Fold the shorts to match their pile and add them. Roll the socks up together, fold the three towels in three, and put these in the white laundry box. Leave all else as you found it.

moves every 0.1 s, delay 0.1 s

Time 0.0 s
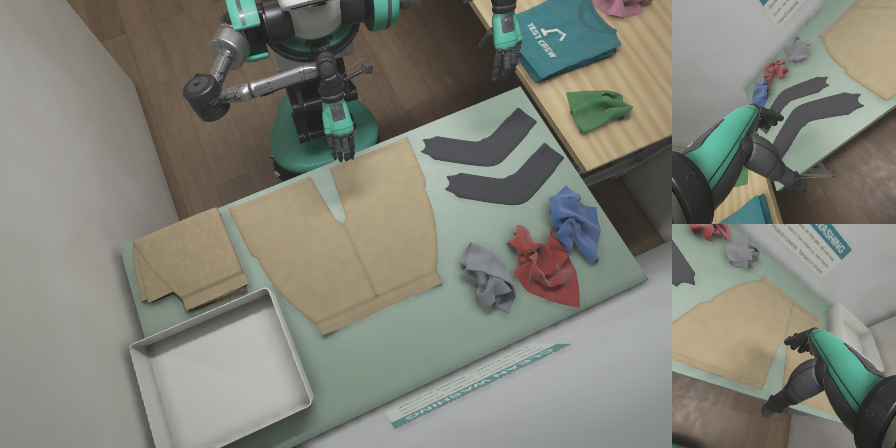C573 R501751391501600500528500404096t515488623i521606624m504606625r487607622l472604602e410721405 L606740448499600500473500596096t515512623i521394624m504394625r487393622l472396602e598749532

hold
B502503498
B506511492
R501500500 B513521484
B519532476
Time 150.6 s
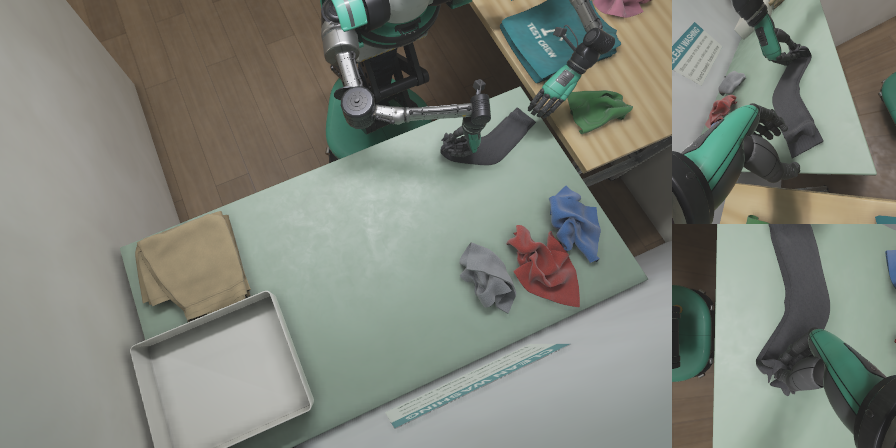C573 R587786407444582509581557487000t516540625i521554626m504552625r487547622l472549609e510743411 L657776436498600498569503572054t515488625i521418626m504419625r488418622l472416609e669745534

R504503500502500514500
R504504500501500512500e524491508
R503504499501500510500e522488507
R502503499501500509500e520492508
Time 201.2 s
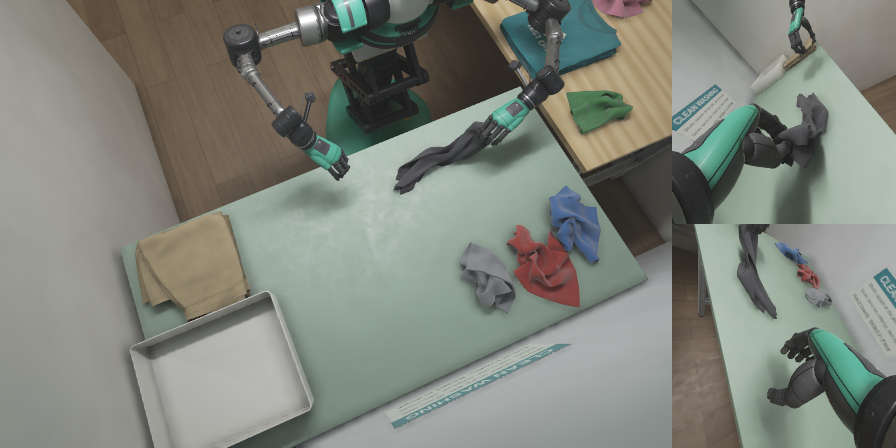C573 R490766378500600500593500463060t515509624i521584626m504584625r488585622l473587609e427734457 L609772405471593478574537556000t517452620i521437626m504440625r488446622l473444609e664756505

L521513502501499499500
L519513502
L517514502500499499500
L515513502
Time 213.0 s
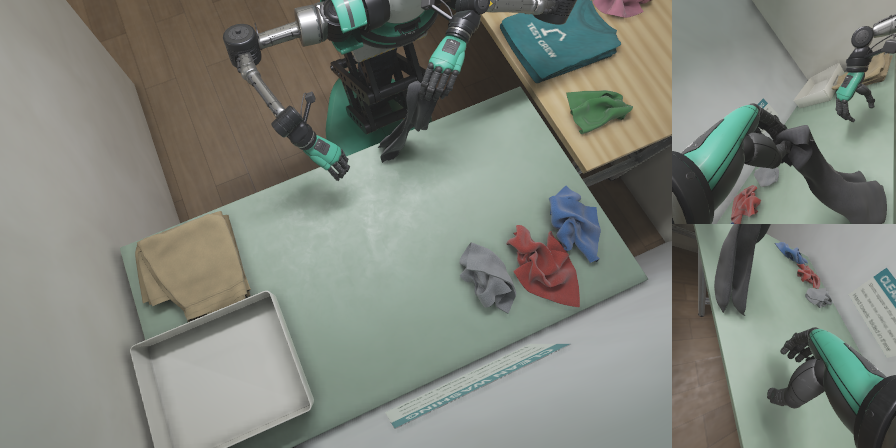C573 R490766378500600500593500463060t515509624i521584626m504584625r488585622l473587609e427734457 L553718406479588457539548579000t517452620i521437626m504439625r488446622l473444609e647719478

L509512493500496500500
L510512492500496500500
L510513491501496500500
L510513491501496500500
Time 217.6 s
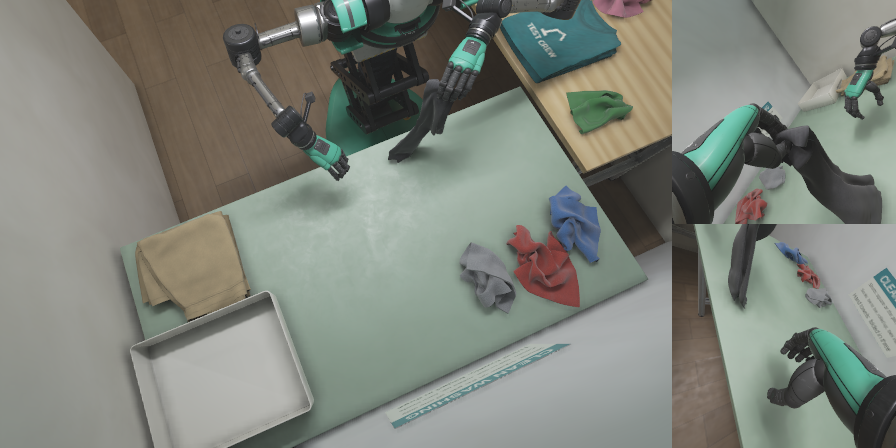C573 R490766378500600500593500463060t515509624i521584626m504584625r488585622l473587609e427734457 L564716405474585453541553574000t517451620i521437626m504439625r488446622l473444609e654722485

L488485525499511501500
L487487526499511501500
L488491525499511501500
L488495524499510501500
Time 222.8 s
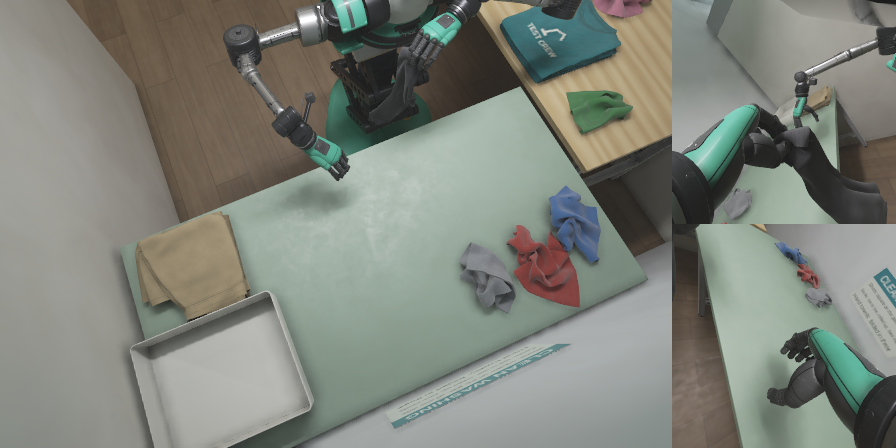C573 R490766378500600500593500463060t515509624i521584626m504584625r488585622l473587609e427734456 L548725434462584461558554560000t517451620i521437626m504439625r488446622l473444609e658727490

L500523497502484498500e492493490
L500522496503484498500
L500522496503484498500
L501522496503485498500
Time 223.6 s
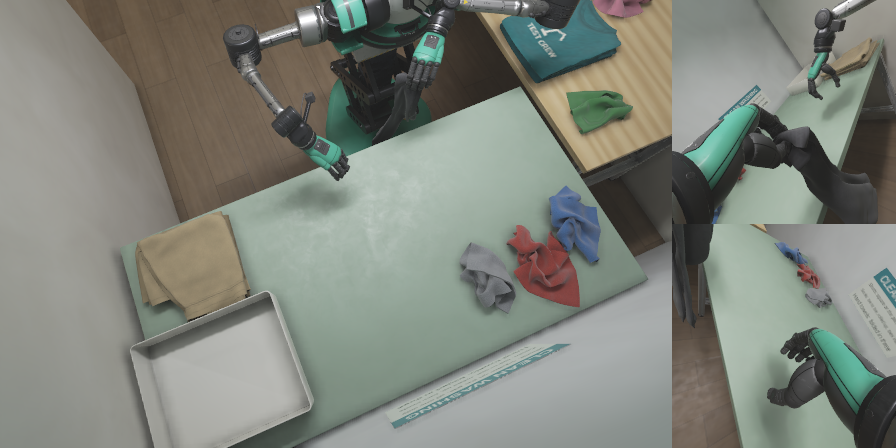C573 R490766378500600500593500463060t515509624i521584626m504584625r488585622l473587609e427734456 L549743431482588457533547582000t516452620i521437626m504439625r488446622l473444609e651725480

L504521486504495499500e496504495
L505520485504494499500
L506520484504494499500
L507519483504494498500
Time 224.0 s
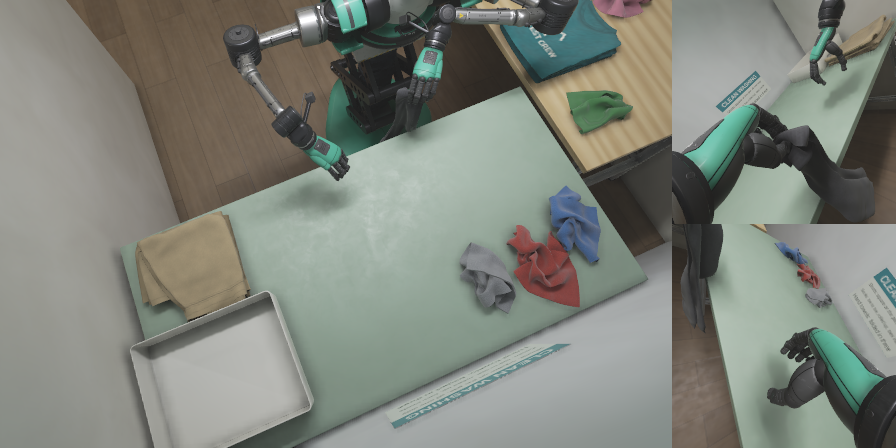C573 R490766378500600500593500463060t515509624i521584626m504584625r488585622l473587609e427734456 L551752425487591461527541587000t516452620i521437626m504439625r488446622l473444609e650728478

L507518482504494498500
L507517481504495499500
L507515481503496499500
L507514481502496500500
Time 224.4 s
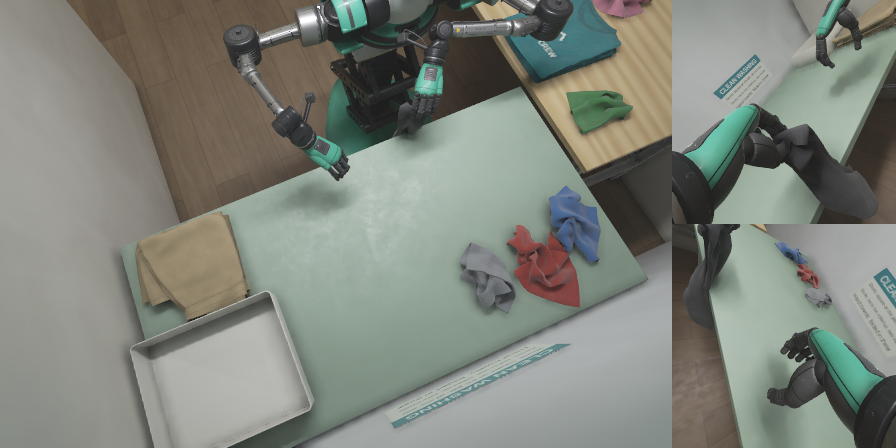C573 R490766378500600500593500463060t515509624i521584626m504584625r488585622l473587609e427734456 L555761417492594466520535592000t516452620i521437626m504439625r488446622l473444609e648731475

L507514481502496500500e497504497
L508514480502496500500
L509512478502497499500
L509513478502497499500
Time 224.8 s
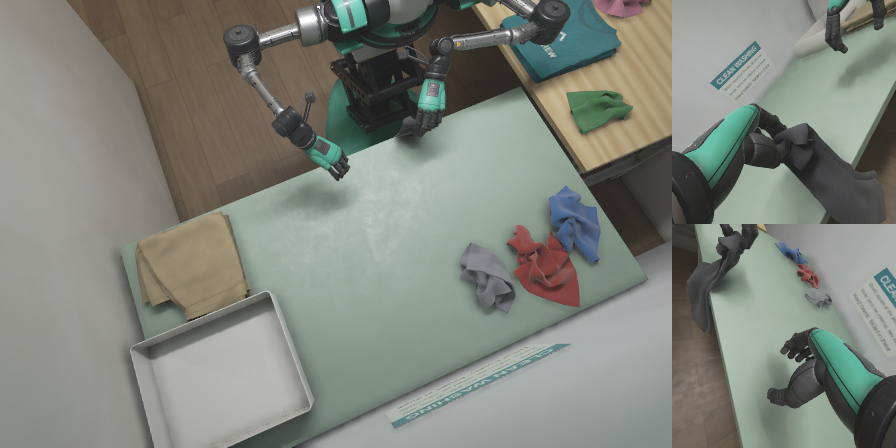C573 R490766378500600500593500463060t515509624i521584626m504584625r488585622l473587609e427734456 L558767411494595469516532594000t516452620i521437626m504439625r488446622l473444609e647733474

L509512477502496500500
L509511477502496500500
L509510476502496500500e495502496
L509510476502497500500e494501495
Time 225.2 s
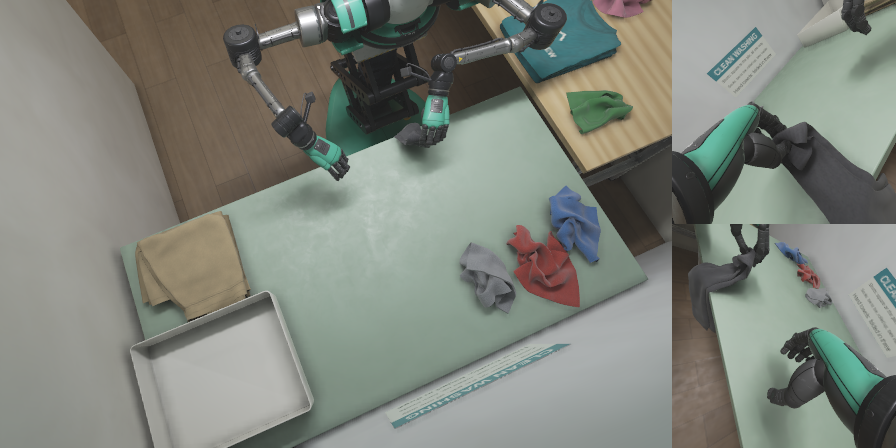C573 R490766378500600500593500463060t515509624i521584626m504584625r488585622l473587609e427734456 L562773400497596472511528595000t516452620i521437626m504439625r488446622l473444609e645736473

L510509476502497500500e494502495
L510509476502496499500e493503494
L510507475e493503495
L509507475501498500500e493503495
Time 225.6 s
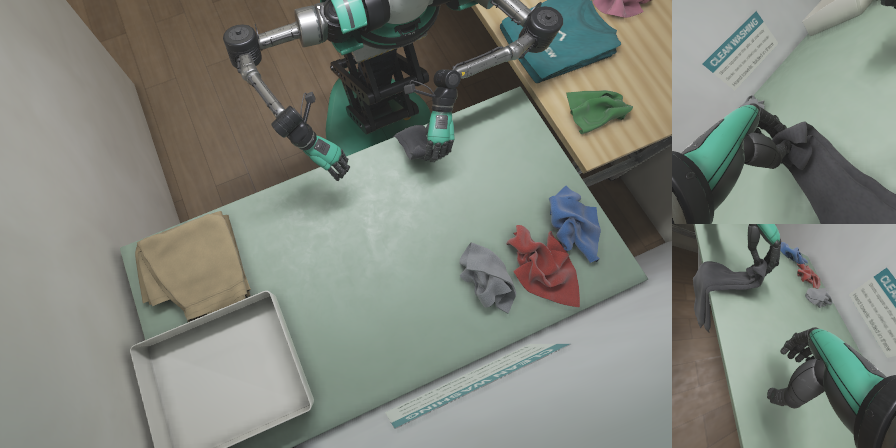C573 R490766378500600500593500463060t515509624i521584626m504584625r488585622l473587609e427734456 L566776391498597475507525597000t516452620i521437626m504439625r488446622l473444609e643737470

L510507475500498500500
L510506475500497500500
L511506475
L510506475501498500500
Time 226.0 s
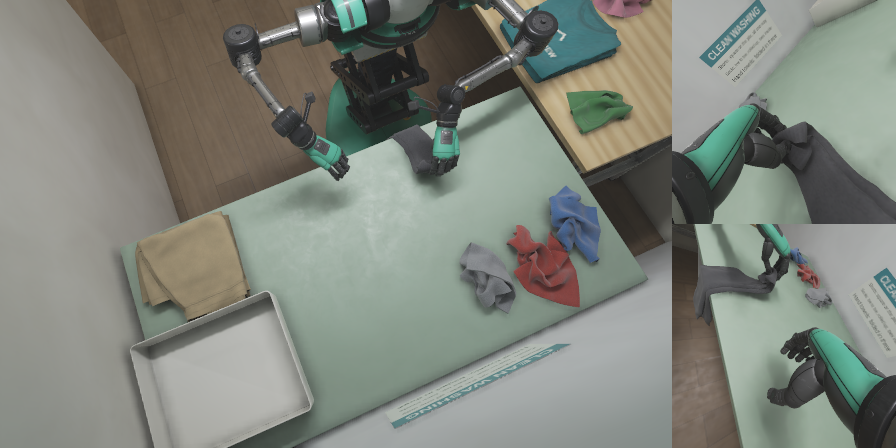C573 R490766378500600500593500463060t515509624i521584626m504584625r488585622l473587609e427734456 L571780380500597477503523597000t516452620i521437626m504439625r488446622l473444609e640738468

L511506474501498500500
L510505474501498500500e489500493
L511504473500498500500e488499492
L510504473500498500500
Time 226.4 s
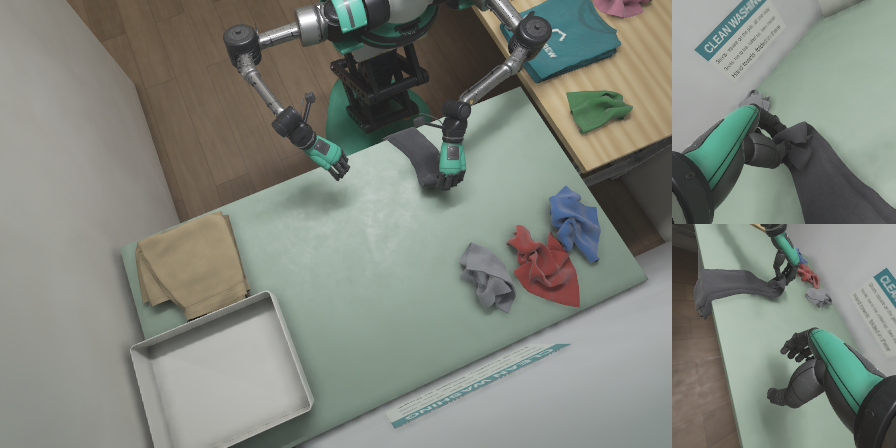C573 R490766378500600500593500463060t515509624i521584626m504584625r488585622l473587609e427734456 L574782370500598478501522598000t516452620i521437626m504439625r488446622l473444609e635739465

L511504473500498500500
L511503473501497500500
L511502472
L510502474500498500500
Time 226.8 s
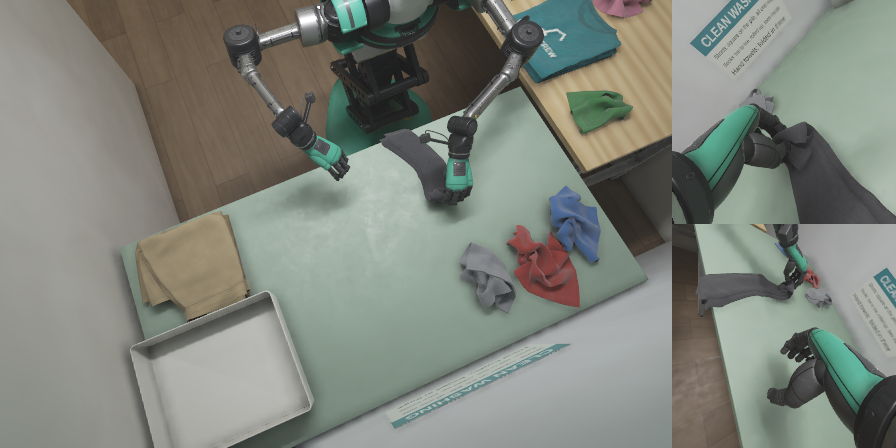C573 R490766378500600500593500463060t515509624i521584626m504584625r488585622l473587609e427734456 L580784358501598480498520598000t516452620i521437626m504439625r488446622l473444609e629740462

L507501483
hold
hold
hold
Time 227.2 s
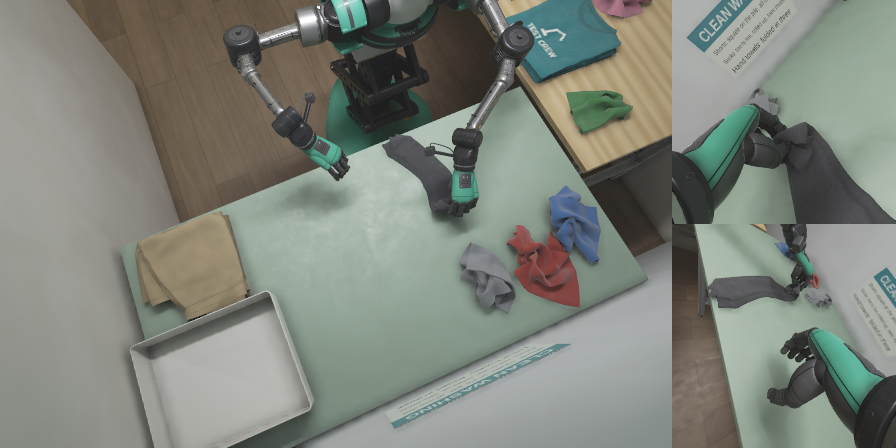C573 R490766378500600500593500463060t515509624i521584626m504584625r488585622l473587609e427734456 L583785351501598480496520598000t516452620i521437626m504439625r488446622l473444609e623741459

hold
hold
R504500501500501500500t500503500r500498500l500498500 L505502493499500500500
R509499502t500508500i500497500m500498500 L509504486498500500500
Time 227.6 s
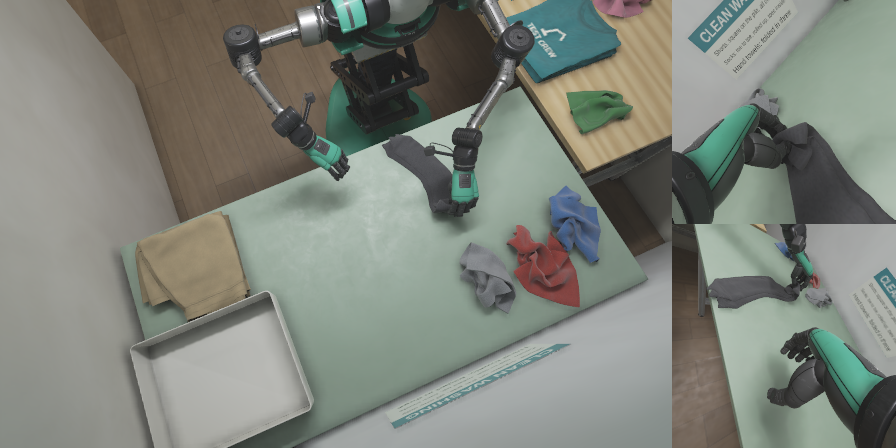C573 R490766378500600500593500463060t515509624i521584626m504584625r488585622l473587609e427734456 L583785351501598480496520598000t516452620i521437626m504439625r488446622l473444609e623741459

R512499502500501500500t500502500i500498500 L511506483497500500500
R514500502500502500500t500506500i500497500m500498500r500496500l500497500 L511506484496499500500
R516500503500503500500t501515498i500492499m500495499r500497500 L511506484
R517500504500504500500t500501500i500499500m500499500 L511507484
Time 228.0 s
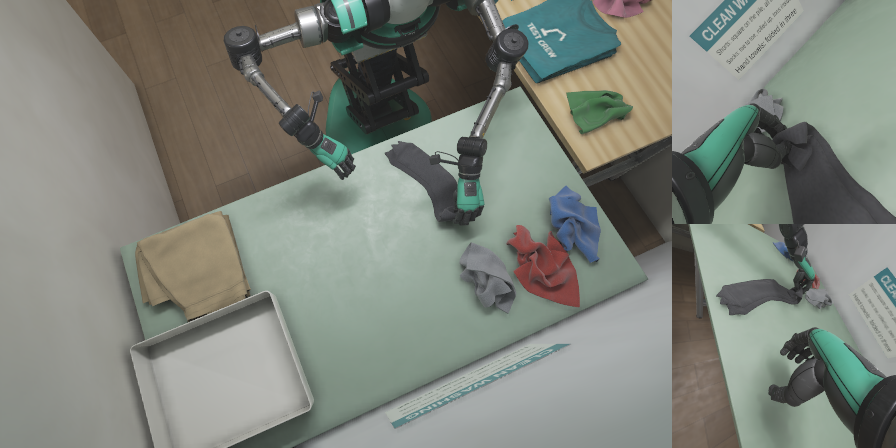C573 R495766379500600501592500461051t515516624i521581626m504582625r488581622l473583610e427734455 L587787344501597476495524597000t516452620i521437626m504439625r488446622l473444609e620743458

R517501505499504500500t500495500i501500500m500498500 L509506485
R517501504499504500500t499494501i500500501m500498500r500498500l500498500 L508505489t503479489i499522492
R516501504500503500500i500498500m500497500 L504503494t502488494i499516494m500506497r500497500l499497500
R515501504500503499500r500498500 Lt500506501i500506498m500500499r500492500l500494500
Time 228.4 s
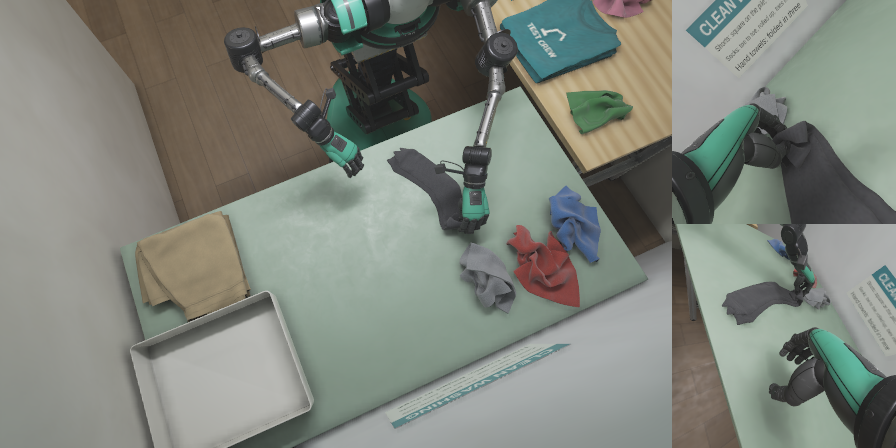C573 R501766380500600500590500456048t515516624i521579626m504579625r488580622l473581610e428734454 L591789339501597476495524597000t516452620i521438626m504439625r488446622l473444609e612745456

R513501503500503499500 Lt499518504i500498499m500496500r500489500l500494500
R512501503500503500500 Lt499520504i500496499m500496500l500493500
R511500503500503500500 Lt499518503i500494500l500494500
R511500503t500502500i500498500m500498500r500498500l500499500 Lt500512501i500498500
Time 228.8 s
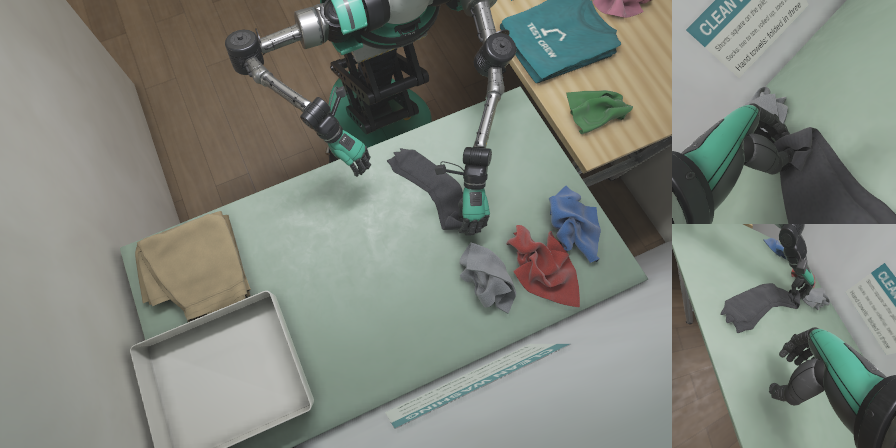C573 R507767382500600500588500453046t515517624i521577625m504577625r488578622l473580610e428735452 L591790338501597475495525597014t515466623i521437625m504436625r488436622l473437609e611745456

R511501503500502500500t501505500i500497500m500499500l500498500 L501500500t500515501i500494501m500494500r500494500l500493500
R511501502500503500500t500501500i500499500m500498500l500499500 Lt500520500i500489500m500489500r500490500l500489500
R510501503500503500500m500499500l500499500 Lt500521499m500490500r500490500l500489500
R510501503500503500500 L500501500t500517499i500494500
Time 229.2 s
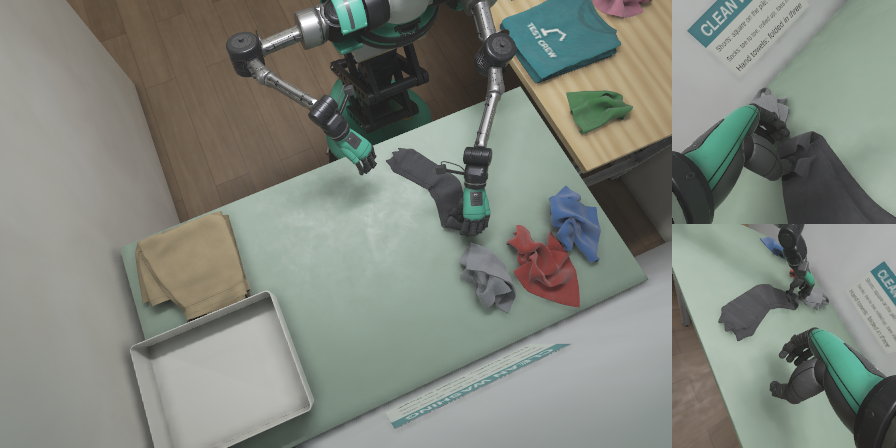C573 R512767383500600500586500449041t515519624i521575625m504576625r488576622l473579609e429735450 L591789338501597475495525597040t515482624i521427625m504427625r488427622l472425610e611745456

R510501503500503500500 L500501499
R511501503500503500500 L500501499
R513502503500503500500 L500500499t500504501
R516502504500503500500t500502500i500498500m500498500r500498500l500499500 L501497500t500502501
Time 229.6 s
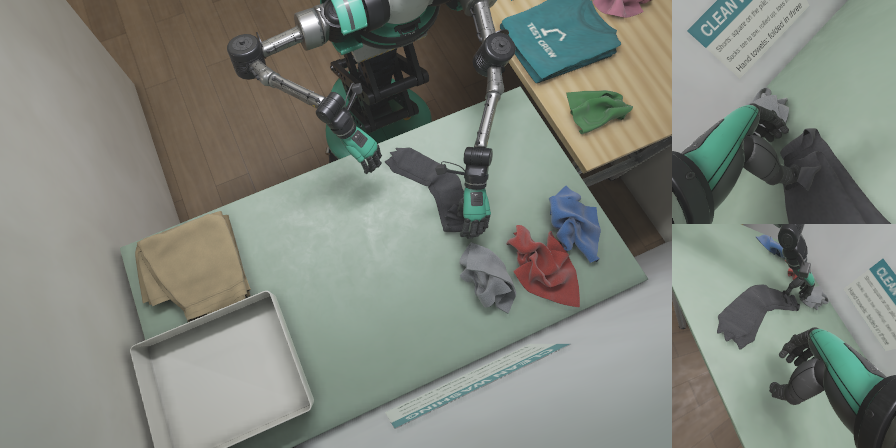C573 R516768384500600500584500445042t515518624i521576625m504575625r488576622l472578609e430735449 L591788338501597475495525597053t515492623i521423625m504424625r488423622l472421610e611744456

R523503507500504500500t500506499i500497500m500499500l500498500 L502488503t500500501
R530504509500506500500t500502500i500498500m500499500r500498500l500499500 L504477506t500498501e518487503
R535505511500507500500t500507499i500496499m500498500l500499500 L508467510t500495501e525482506
R535506512500506500500t500501500i500498500r500497500l500498500 L510464514500501500500t500493500e528482508
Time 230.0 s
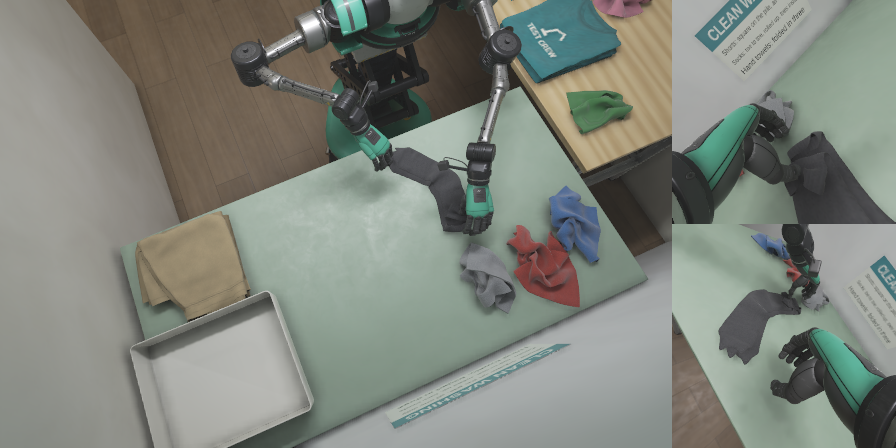C573 R525769387500600500580500441037t515522624i521573625m504574625r488574622l472577609e433736444 L592784339501597475495525597053t515492624i521423625m504424625r488423622l472421610e614742456

R530506512499505500500t500502500i500498500m500499500r500498500l500497500e512500482 L511468516501502500500t500493500
R524505510499504500500t501507499i500496500m500498500 L512475517501503500500
R521504509499503499500t500498500i500501500m500499500 L515479519501504500500
R520505509500503499500i500501500 L517480521501504500500
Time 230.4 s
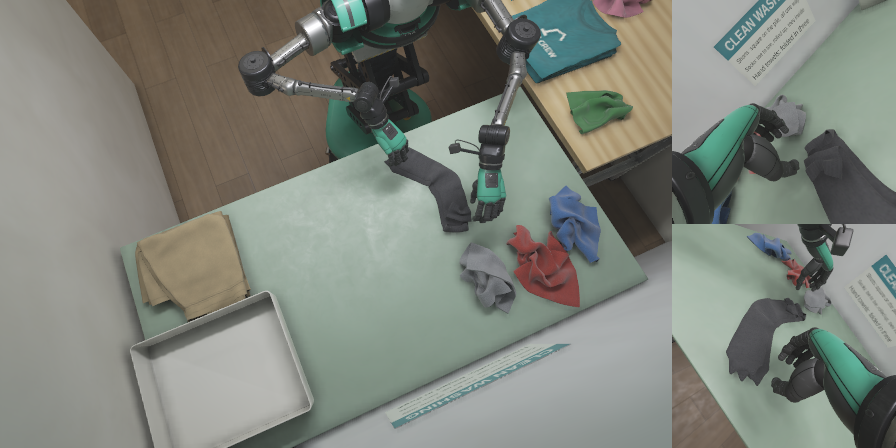C573 R538772392500600500575500434028t516527624i521569625m504572625r488572622l472574609e439737436 L597771346501597475498525597045t515484625i521423625m504424625r488423622l472421610e625736460

R519504510499503499500 L519482523502504500500
R518503509499503500500 L521483525502503500500
R516504509499503500500 L524484528502503500500
R514504508500503500500 L526486530502504500500e531494525
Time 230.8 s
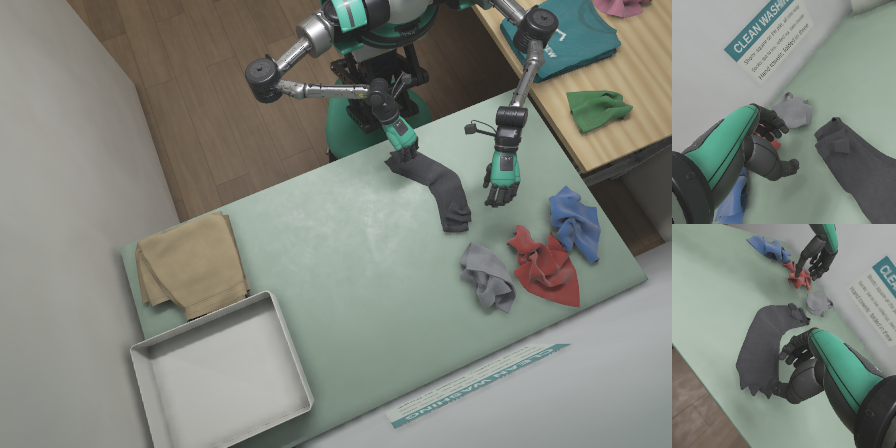C573 R546773395501600499572498431034t515522624i521571625m504571625r488572622l472574609e444738431 L605763355500597477503523597045t515483625i521423625m504424625r488423622l472421610e638734467

R512504508500503499500 L528489532502504500500e531495528
R510503508499503499500 L530490534502504500500e531498531
R506503508499503499500 L532493537502504500500e530501533
R503502506 L531495536502503500500e527502534
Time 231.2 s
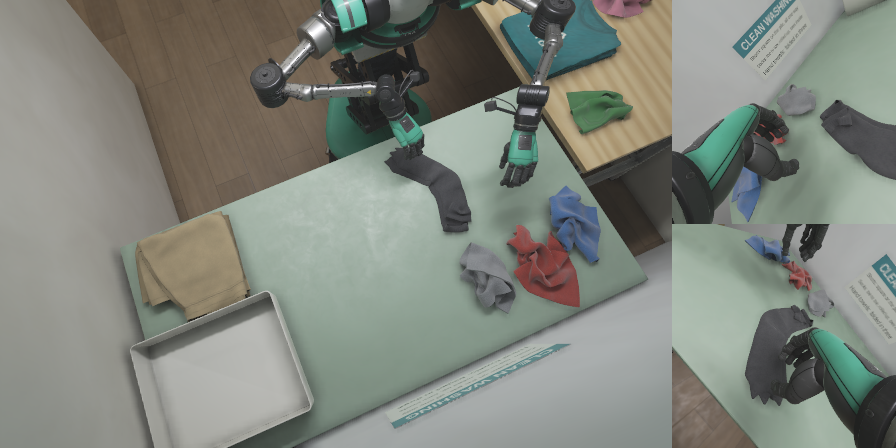C573 R550775398502600498569497428034t515522624i521571625m504571625r488572622l472574609e447739427 L615759367499598479507521597045t515483625i521423625m504424625r488423622l472421610e651732478

R501501504500501500500 L520497524501502501500e517501524
R500501502500501500500
hold
L500501499
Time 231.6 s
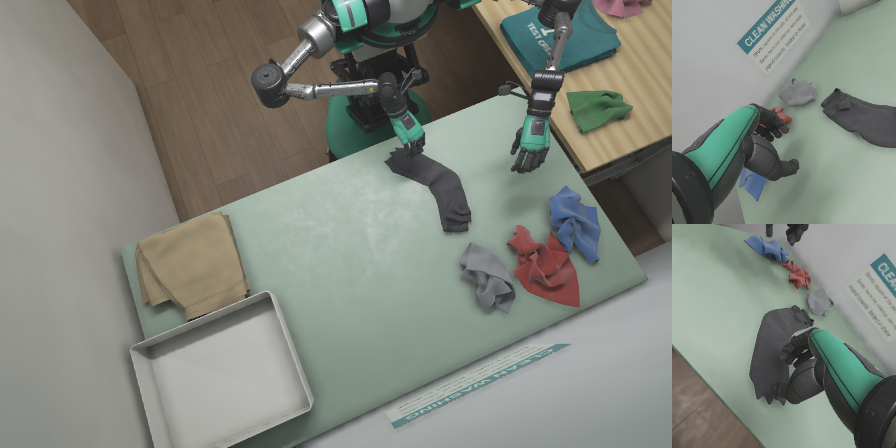C573 R551776400502600498568497427034t515522624i521571625m504571625r488572622l472574609e448739427 L623758377498598479510521597045t515483625i521423625m504424625r488423622l472421610e658733488

R499500500500499500500
R498505499500494500500
R495511498500489500500
R493515497500487500500
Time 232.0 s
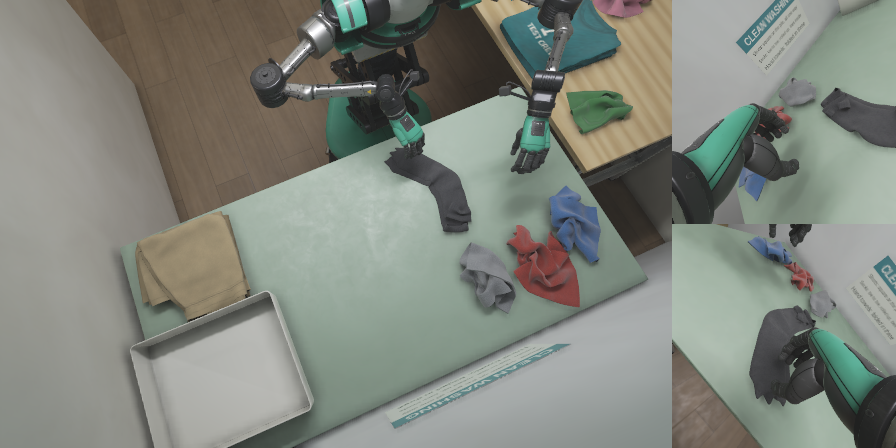C573 R551777400502600498570497429034t515522624i521571625m504571625r488572622l472574609e447739427 L623758377498598480510520597045t515483625i521423625m504424625r488423622l472421610e658733488

R494516497500487500500
R495516498500487500500
R496516498500487499500
R497516498500492499500
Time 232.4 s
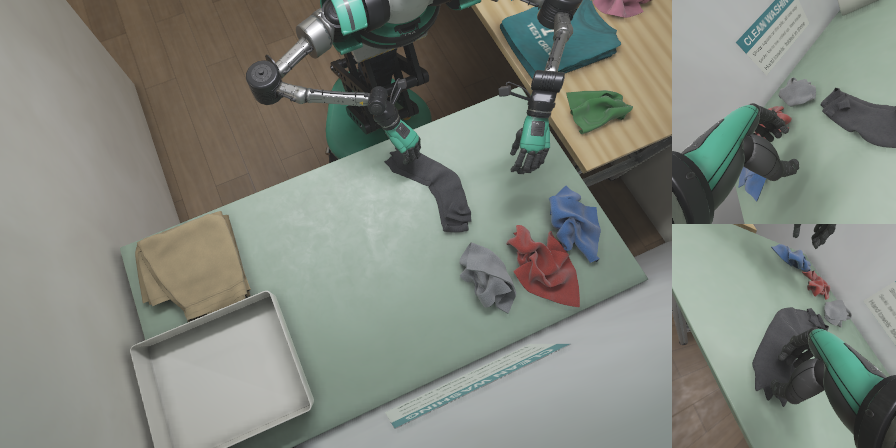C573 R549783398502600498582497443034t515522624i521571625m504571625r488572622l472574609e443741431 L623758377498598480510520597045t515483625i521423625m504424625r488423622l472421610e658733488

R497516499500497500500
R498516500
R498516500t500502500i500498500m500498500r500498500l500498500
R499510500t500504500m500499500r500494500l500494500
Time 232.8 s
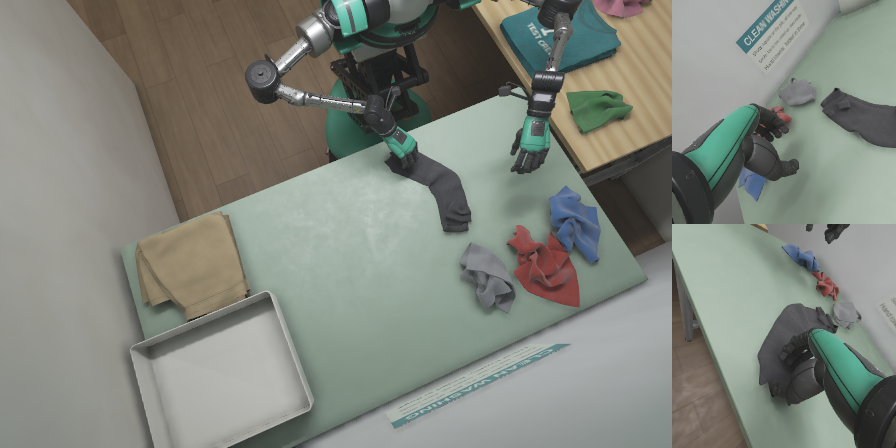C573 R547790398503600498586497449034t515522624i521571625m504571625r488572622l472574609e442742432 L623758377498598480510520597045t515483625i521423625m504424625r488423622l472421610e658733488

Rt501514497i500493498m500497499
R499502500500500500500t502526492i499486496m500493498r500496500l500496500
Rt503531488i499483495m500491497r500497500l500498500
R500501500500500499500i500487497m500492499r500497500l500497500
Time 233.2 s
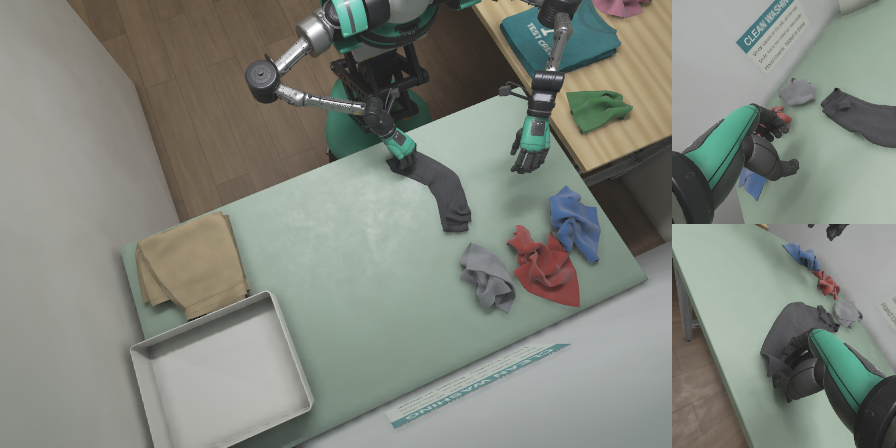C573 R547793398503600498586496449007t516541619i520561623m504565623r488566622l472568610e442743433 L623758377498598480510520597045t515483625i521423625m504424625r488423622l472421610e658733488

Rt502515494i500488497m500494499r500496500l500496500
Rt502515493i500487496m500493499r500496500l500496500
R499501501500500500500t503517492i499486495m500493498r500496500l500496500
R499501501499500499500t503518491i499485495m501492498r500496500l500496500
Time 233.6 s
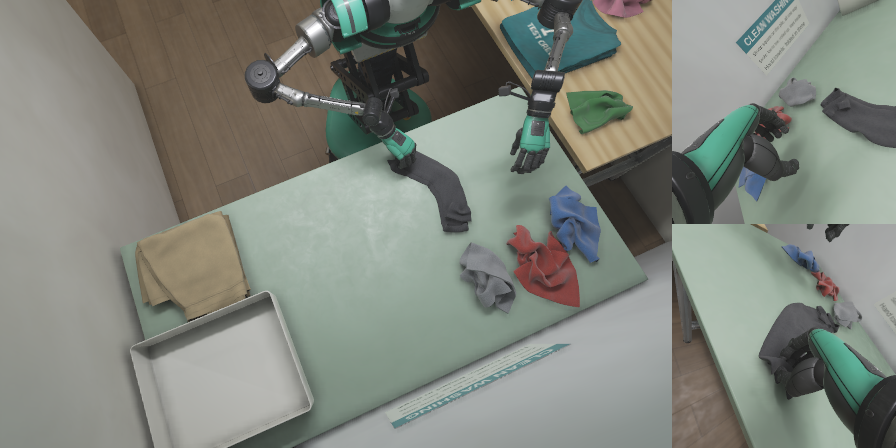C573 R547792398504600498586495449002t516544619i521560624m504562623r488561622l472564610e442743433 L623758377498598480510520597045t515483625i521423625m504424625r488423622l472421610e658733488

hold
Rt502518492r500498500l500498500
Rt502516493i499485495m500493498r500498500l500498500
Rt502519491i499483494m500492498
Rt503521490m500491497r500498500l501498500
Ri499482493r500498500
R500501500t503522489m500491497r500498500l500498500
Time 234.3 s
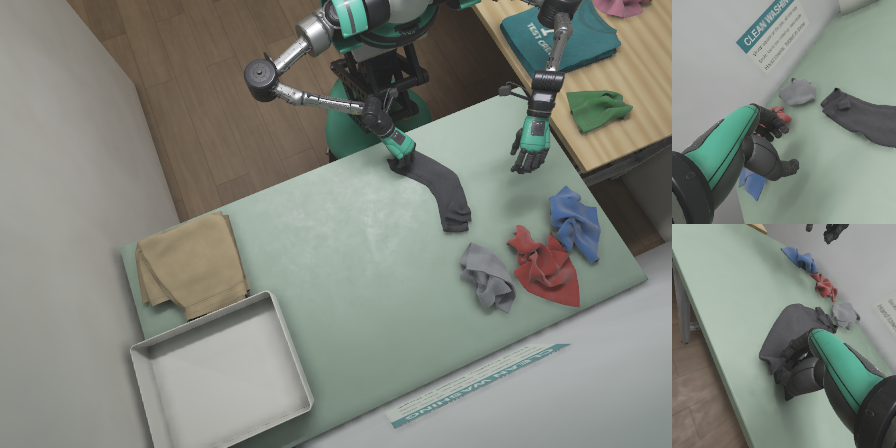C573 R547792398505600497586494450001t516544621i520560625m504560625r488556622l472558610e441742434 L623758377498598480510520597045t515483625i521423625m504424625r488423622l472421610e658733488

Ri500481493
Rr500498499
Rt503523488i500480492m501491496l500499500
Rm501490496l500499500
R500501501t503524488r500499500
hold
R501497499502500502500i500480492r500499500l500499500
R504491497504500506500
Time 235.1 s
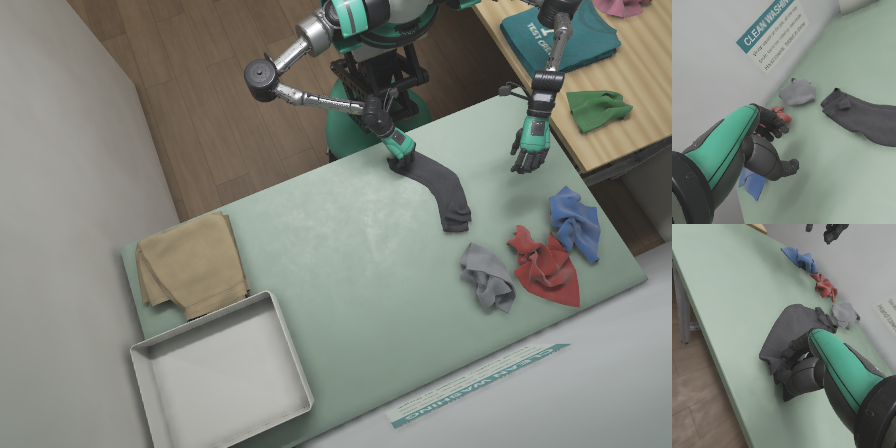C573 R547792398505600497586494450000t516544621i520560625m505559625r488554622l472556610e441742434 L623758377498598480510520597045t515483625i521423625m504424625r488423622l472421610e658733488

R507487495505500509500i499479492r500498500
R509487495505500510500t503525487m500489496l500499500
R509489495505500510500
R509490494506500510500i500478491r500499500
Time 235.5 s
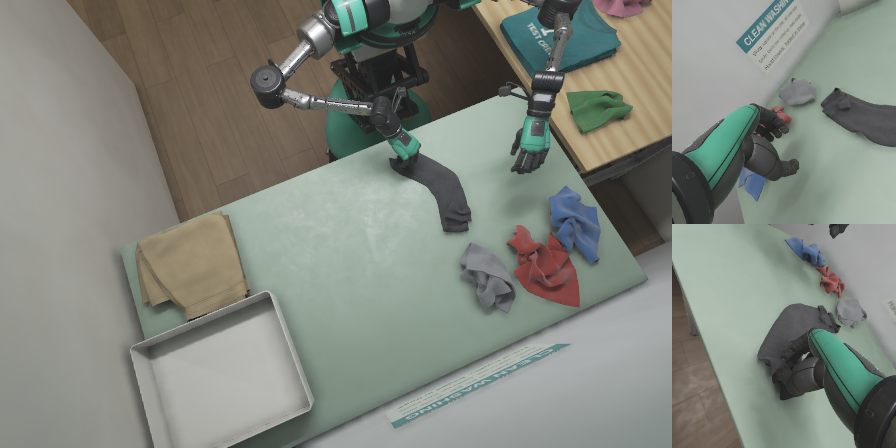C573 R549788396495600503586506449000t516544621i519560626m505558625r488552622l472555610e447742427 L623758377498598480510520597045t515483625i521423625m504424625r488423622l472421610e658733488

R509491494506500510500m500490495r500499500l501499500e526494481
R510493494506500510500t503525487
R511494494505500510500
R511496494506500510500
